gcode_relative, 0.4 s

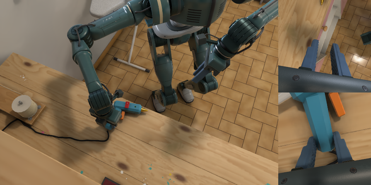R 392 -533 25, 0 0 -100, 70 71 0, 32. L 411 -190 219, -3 -49 -87, -77 56 -29, 24. Camera 760 -492 879, -47 12 -87, 33 94 -4

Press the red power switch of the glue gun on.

T1 G91 G1 X52.1 Y46.2 Z-1.0 A0.0 B0.0 C0.0 S21.6
T2 G91 G1 X1.6 Y-50.3 Z-46.7 A-9.9 B15.1 C16.0 S0.3
